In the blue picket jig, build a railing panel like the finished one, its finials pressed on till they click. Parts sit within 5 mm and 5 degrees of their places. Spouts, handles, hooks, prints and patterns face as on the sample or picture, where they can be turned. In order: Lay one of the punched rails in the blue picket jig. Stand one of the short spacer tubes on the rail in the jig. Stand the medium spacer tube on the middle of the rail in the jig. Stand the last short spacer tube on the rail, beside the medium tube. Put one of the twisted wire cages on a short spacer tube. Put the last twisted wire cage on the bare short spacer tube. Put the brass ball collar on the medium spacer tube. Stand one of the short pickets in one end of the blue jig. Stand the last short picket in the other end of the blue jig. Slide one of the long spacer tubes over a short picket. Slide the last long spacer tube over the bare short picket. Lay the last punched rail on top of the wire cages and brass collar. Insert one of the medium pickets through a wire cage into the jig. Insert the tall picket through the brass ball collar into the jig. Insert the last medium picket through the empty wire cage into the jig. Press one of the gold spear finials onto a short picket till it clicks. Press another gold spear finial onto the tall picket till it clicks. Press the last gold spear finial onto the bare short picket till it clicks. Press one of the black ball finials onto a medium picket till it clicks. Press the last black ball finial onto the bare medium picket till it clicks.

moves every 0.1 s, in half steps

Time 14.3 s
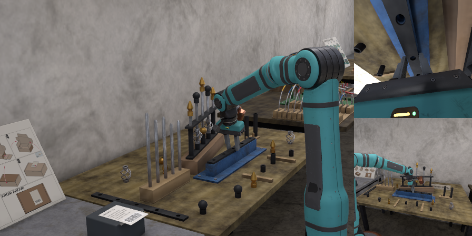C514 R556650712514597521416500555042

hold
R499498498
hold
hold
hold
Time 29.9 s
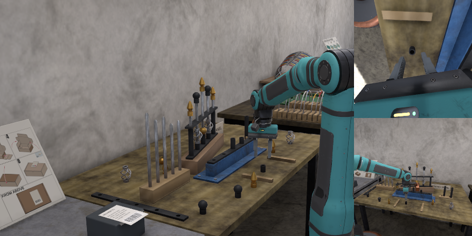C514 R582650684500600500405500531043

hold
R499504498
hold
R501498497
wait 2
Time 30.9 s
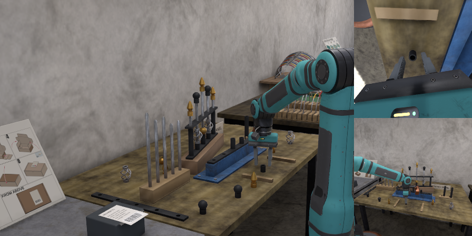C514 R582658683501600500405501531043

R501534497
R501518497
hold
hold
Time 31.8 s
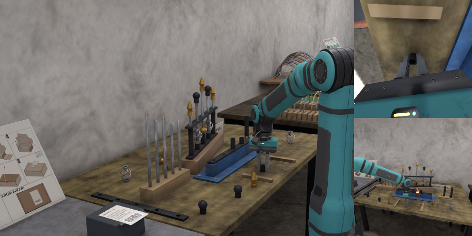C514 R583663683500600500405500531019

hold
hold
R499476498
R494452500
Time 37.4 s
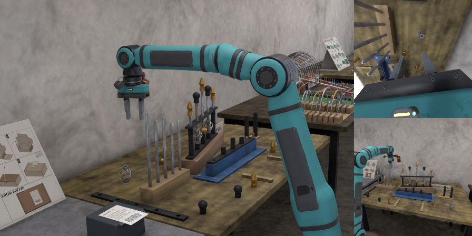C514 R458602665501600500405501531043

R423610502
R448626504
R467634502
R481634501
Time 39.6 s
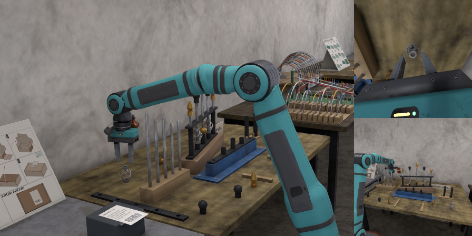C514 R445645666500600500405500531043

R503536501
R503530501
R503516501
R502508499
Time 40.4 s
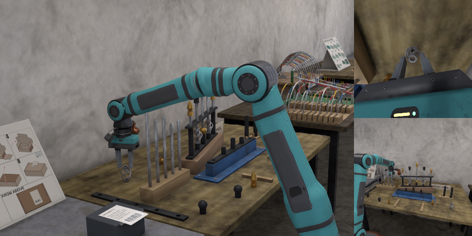C514 R445651666500600500405500531026

R503496501500500500464
R503496501500500500500
hold
hold
R502474499
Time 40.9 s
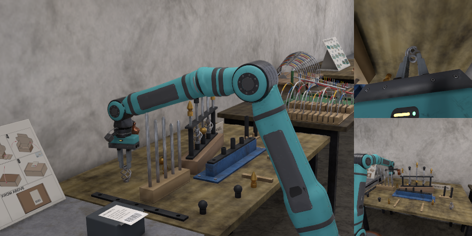C514 R446651666500600500405500531021

R502448499
R502410499
R502384499
R502366499500502500500
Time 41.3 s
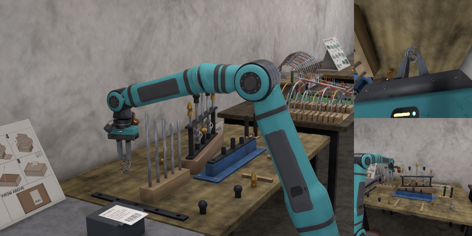C514 R446639666500600500405500531021

R502362499
R504360499
R506360498
R509358494
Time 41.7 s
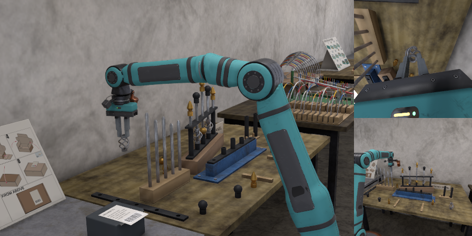C514 R446619666500600500405500532021

R514360492500502500500
R524362484
R538370476
R563394462500502500500
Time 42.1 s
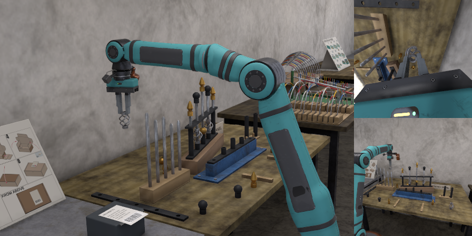C514 R449594664500600500406500533021

R586424455
R611456465
R628478486
R634492513500502500500
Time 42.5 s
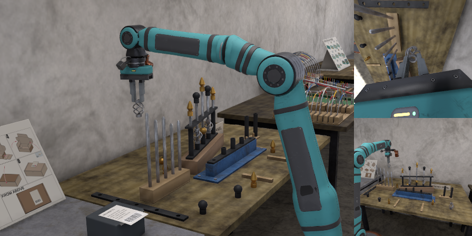C514 R462584658500600501406500533021

R635498532
R632498545500502500500
R630498552
R628498557
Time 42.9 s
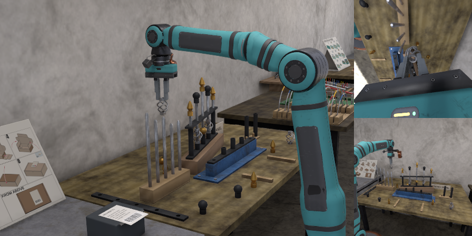C514 R487584665499600500406499534021

R628498561
R626498562502502499500
R626498562
R623504561
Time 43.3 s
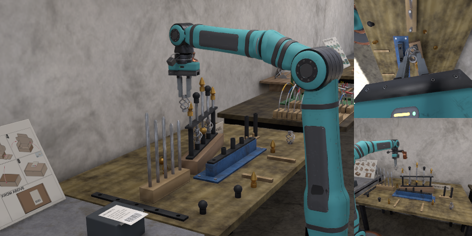C514 R505584674499600500406499535021

R623512561
R620526560499502498500
R615544558
R604566551
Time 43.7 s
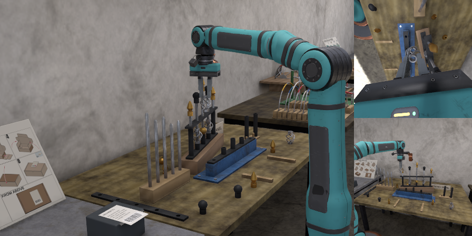C514 R528588686499600499407500536021

R593584545502502499500
R574604535
R555616525502502499500
R534622516
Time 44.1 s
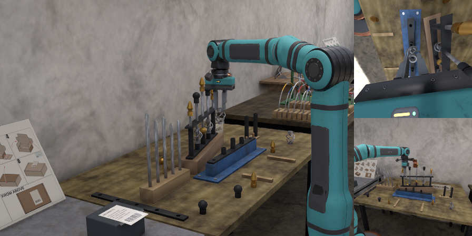C514 R541604693499600500407499537021

R521616509
R512594504
R506568500
R502538499
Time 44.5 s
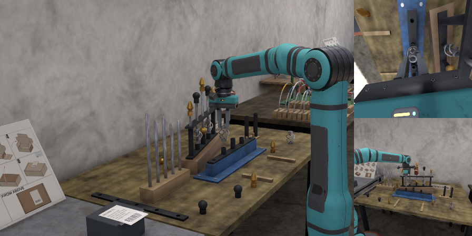C514 R544622694500600500407500537021

R499516498
R499504498
hold
hold
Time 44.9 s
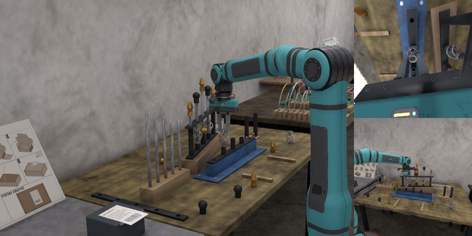C514 R544624694500600500407500537021

hold
hold
hold
R499498496
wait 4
R501502497500506500500
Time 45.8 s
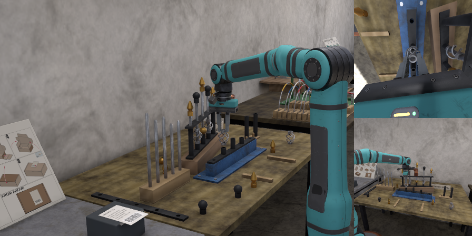C514 R544624694500600500407500537021

R501508497500508500500
R501512497500508500500
R499512498
R499508498
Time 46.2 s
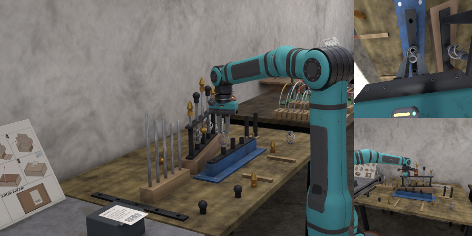C514 R544627694500600500409500541021

R499506498500502500514
hold
hold
hold
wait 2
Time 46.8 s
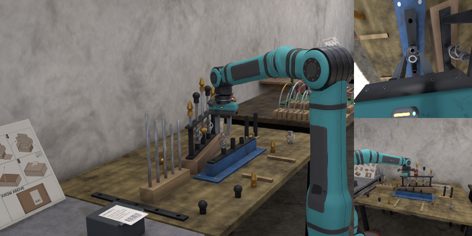C514 R544628694500600500409500542035

R501474497
R504448500502498499500
R519420514
R538410530500496500508
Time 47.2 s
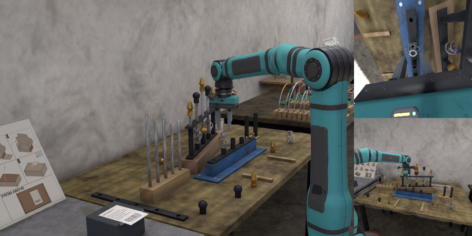C514 R545619695500600501409500541037

R563430555
R583458573500496500500
R596490585
R602506589500496500500
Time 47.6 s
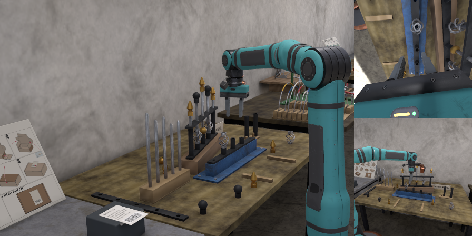C514 R558612708500600500408500539043

R603514591
R603516591
R603516591502498499500
R602514589502496499500
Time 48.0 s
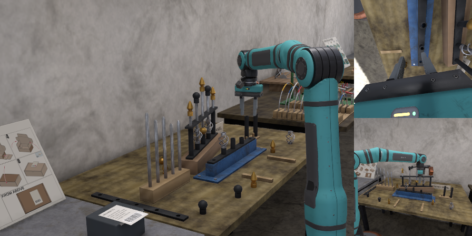C514 R573615721499600499407499538043

R602516589
R602514589
R602516589501498497500
R602516589
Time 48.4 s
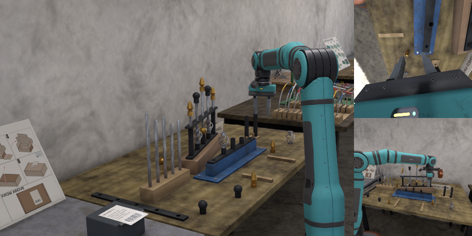C514 R590618737499600500407499536043

R600514589501496497500
R600514589
R600514589502496499500
R602516589
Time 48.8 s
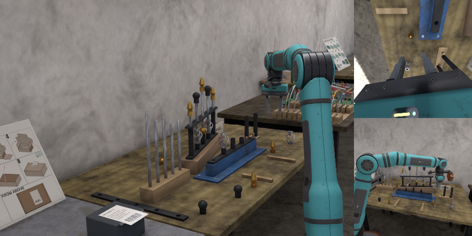C514 R609621754500600500406500534043

R602516589
R599520588500498500500
R595534583500496500500
R585556574
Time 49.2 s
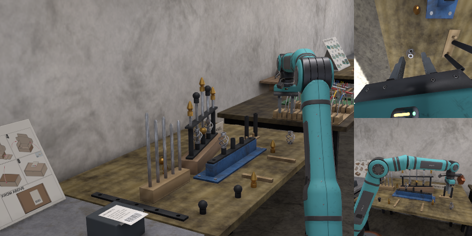C514 R626626770499600500406499533043

R565578556501496497500
R542592535
R519582516
R508562503
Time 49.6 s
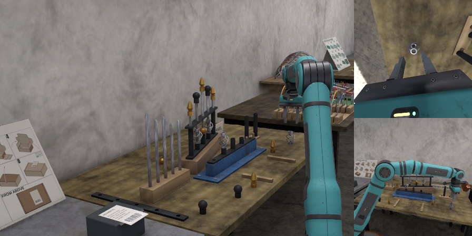C514 R633640776500600500405500531043

R502534499
R501518497
hold
hold
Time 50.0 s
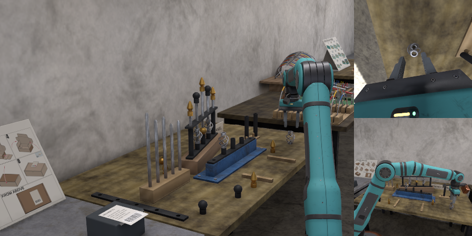C514 R633644776500600500405500531043

hold
R497512497
R492528497
R492536497
R494530496
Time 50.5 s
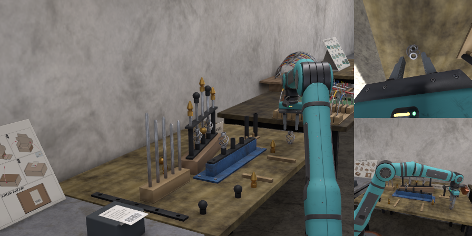C514 R632647776500600500405500532043

R499518496
hold
hold
hold
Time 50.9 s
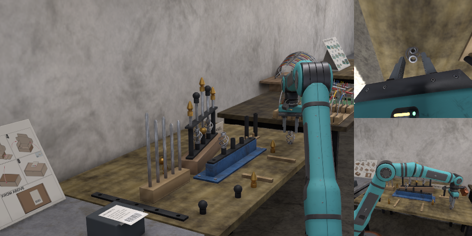C514 R632651776500600500405500531043

R499498498500498500460
R499498498500498500460
R499498498500500500466
hold
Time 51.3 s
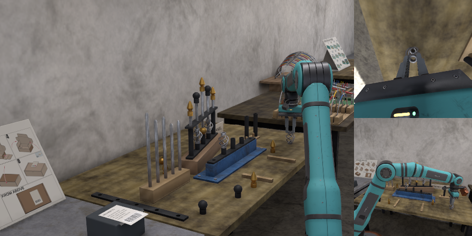C514 R632651776500600500405500531020

hold
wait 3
R500472496501498502500
R495444493
R483410483500494500500
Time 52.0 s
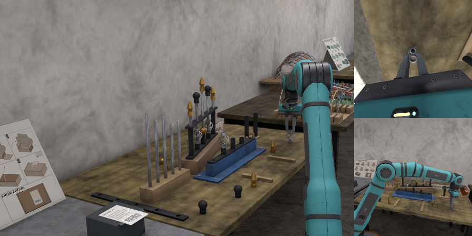C514 R632648776500600500405500531020

R463392472500492500500
R437396454500492500500
R416408439500492500500
R400428428500492500500
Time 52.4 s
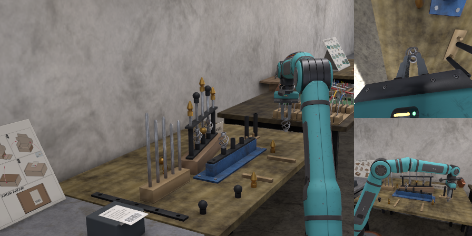C514 R623632770500600500404500527020

R392442422500492500500
R390448419500492500500
R388450419501492502500
R388450419501492502500
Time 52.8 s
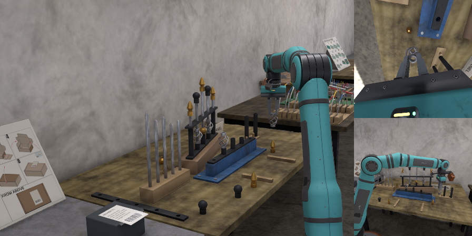C514 R605623757501600500402500522020

R388450419501492502500
R388450419500492500500
R388452418500492500500
R388458418498490501500
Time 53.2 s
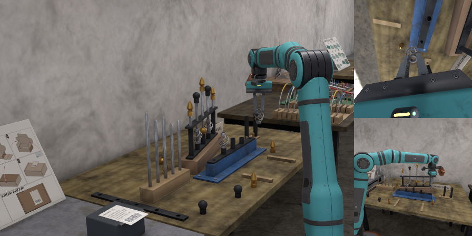C514 R586615743501600501401500517020

R390472419499490503500
R406512432499490503500
R427550447501490502500
R457570468
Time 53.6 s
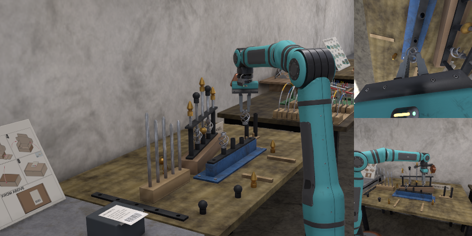C514 R570615732500600500401500511020

R480564482
R494540491500498500500
R499520496
hold
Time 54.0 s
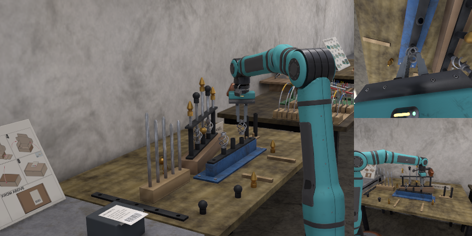C514 R567624730500600500400500509020

hold
hold
R501500497500506500500
R501504497500512500500
R501510497500512500500
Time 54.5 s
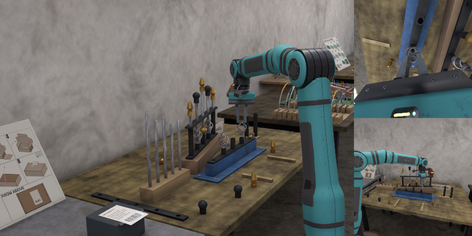C514 R567625730500600500401500511020

R500514496500508500500
R500512496500504500500
R499506496500502500515
R499500498
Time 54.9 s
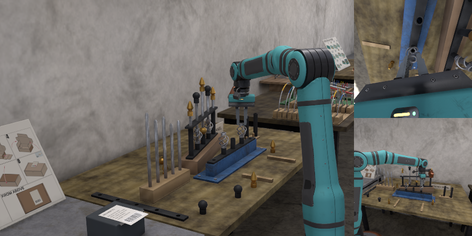C514 R567627729500600500401500516026

hold
R501498497
hold
hold
R501472497
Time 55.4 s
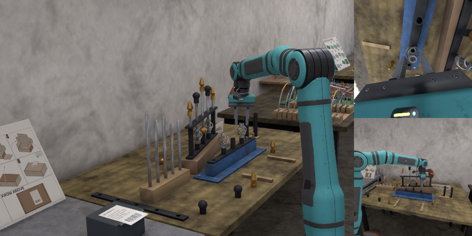C514 R567627730500600500401500516035

R499444498502502499500
R498404494502504499500
R494378491504508499500
R486364482506508498500
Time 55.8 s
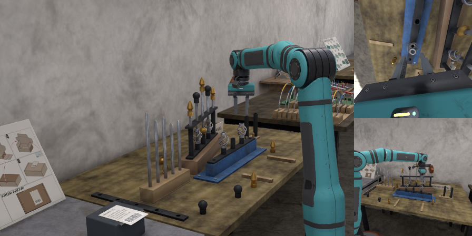C514 R567612729500600501402500519035

R476362473505510496500
R461370455505510496500
R446382440505510496520
R430406422506510498500
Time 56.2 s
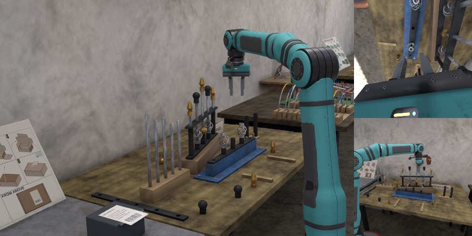C514 R560591722503600504403502524045

R419430409506510498500
R409456401506510498500
R403474396506510498500
R393488403506508498500
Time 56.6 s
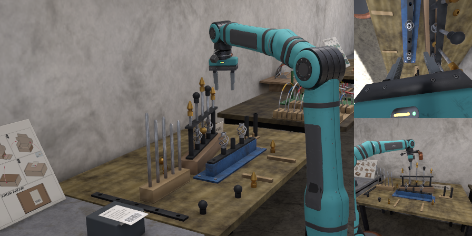C514 R545584706505600508405502530055

R385494416506508498500
R373498441504508499500
R366498465504510499500
R361498497504510499500
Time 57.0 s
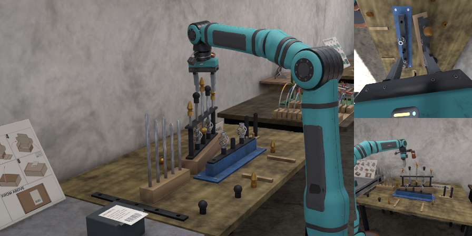C514 R524583696507599510406503535055

R361500523506510498500
R365504545506508500500
R372512557506508500500
R381528562504510500500
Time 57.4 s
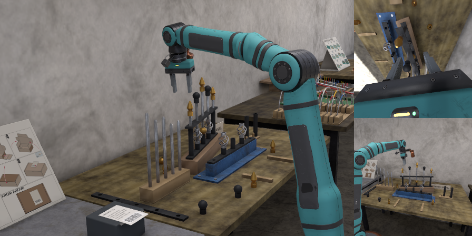C514 R501585703509599514408503540055

R387546562506510500500
R399574555506510500500
R415596547508510499500
R439616535506510500500
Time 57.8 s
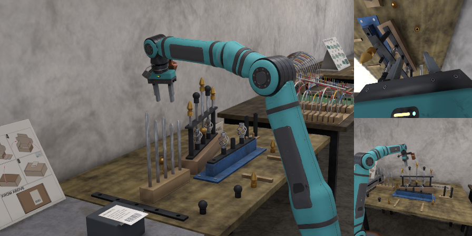C514 R484597713511598516411502545055

R458628525506510500500
R475636514506508500500
R486640508506508500500
R494642502506508498500
